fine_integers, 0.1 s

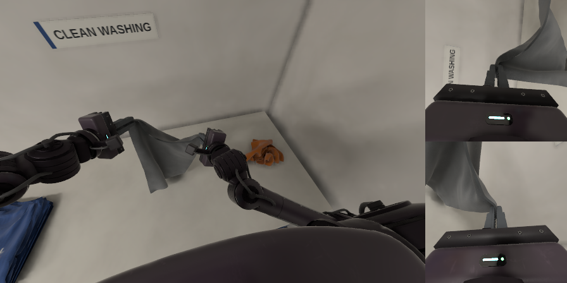R 495 -77 1194, 88 18 -44, 47 -40 79, 3. L 526 134 1294, 80 -47 -39, -44 0 -90, 5. Base. Head -15 52. Camera 127 -19 1643, 59 -16 -79, -26 -97 0
49457,-7702,119358,18888,13884,13258,334,52622,13445,129444,-13611,18577,-14074,546,0,0,0,-2617,9067

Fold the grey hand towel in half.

50514,-8877,122173,17731,14370,12250,517,52656,13533,129253,-13623,18380,-13968,717,3,5,0,-2599,9076
